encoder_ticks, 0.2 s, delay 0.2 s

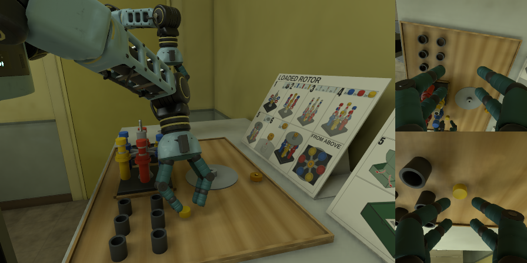R joints 91 37 -116 92 -107 83 -128, 500 -262 51, 6 -40 -91, 99 14 0, 29, tips 18 -23 131, 19 23 131, -19 22 131, -19 -22 131. L joints 112 30 -110 87 -71 83 60, 517 127 228, 0 0 -100, 99 14 0, 44, tips 18 30 131, 19 -30 131, -19 -30 131, -19 30 131. Torso joints 705. Base. Camera 449 -638 301, 19 94 -28, 98 -21 -3
3081,2472,730,3100,831,2993,592,29,18,-23,131,19,23,131,-19,22,131,-19,-22,131,3319,2392,800,3036,1241,2989,2731,44,18,30,131,19,-30,131,-19,-30,131,-19,30,131,705,0,0,2048

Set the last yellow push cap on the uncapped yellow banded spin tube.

3073,2471,725,3098,823,2982,586,29,18,-22,131,19,23,131,-19,21,130,-19,-21,131,3319,2392,800,3036,1241,2989,2732,44,18,30,131,19,-30,131,-19,-30,131,-19,30,131,705,0,0,2048
